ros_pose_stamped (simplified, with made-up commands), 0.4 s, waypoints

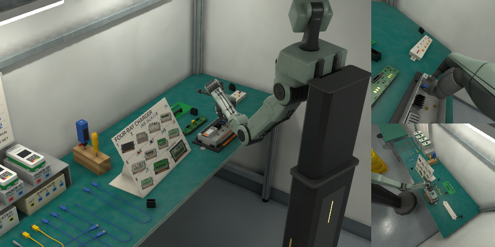R 697 -215 76, 1 -4 -100, 26 -97 4, 8, tips 19 37 149, 21 76 151, 8 52 88, -13 49 79. Base. Camera -993 1283 1428, 68 -50 -53, -59 -81 0
pose: {position: {x: 0.6967, y: -0.2150, z: 0.0759}, orientation: {x: 0.991, y: 0.129, z: 0.004, w: 0.019}}
gripper: {position: 0.0081}
thumb: {thumb_x: 0.0193, thumb_y: 0.0371, thumb_z: 0.1490}
index: {index_x: 0.0205, index_y: 0.0762, index_z: 0.1507}
middle: {middle_x: 0.0084, middle_y: 0.0523, middle_z: 0.0885}
ring: {ring_x: -0.0135, ring_y: 0.0485, ring_z: 0.0790}
base: {forward: 0.0000, left: 0.0000, turn_left: 0.000}

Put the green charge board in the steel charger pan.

pose: {position: {x: 0.7939, y: -0.1041, z: 0.0740}, orientation: {x: 0.987, y: 0.159, z: 0.000, w: 0.004}}
gripper: {position: 0.0178}
thumb: {thumb_x: 0.0192, thumb_y: 0.0299, thumb_z: 0.1485}
index: {index_x: 0.0195, index_y: 0.0822, index_z: 0.1497}
middle: {middle_x: 0.0074, middle_y: 0.0522, middle_z: 0.0892}
ring: {ring_x: -0.0135, ring_y: 0.0485, ring_z: 0.0795}
